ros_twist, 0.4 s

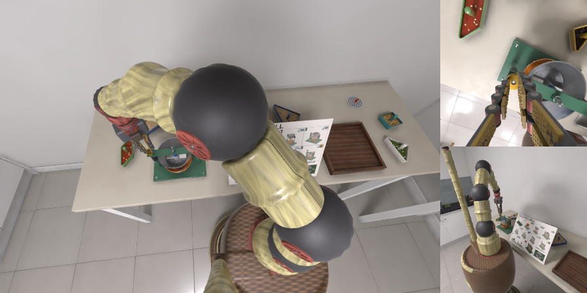R 394 465 200, 0 0 -100, 49 -87 0, 14. Camera 39 194 873, 46 -3 -89, -5 -100 0

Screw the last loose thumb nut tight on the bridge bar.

twist: {linear: {x: -0.002, y: -0.002, z: -0.035}, angular: {x: 0.00, y: 0.00, z: 0.27}}
gripper: {position: 0.014}
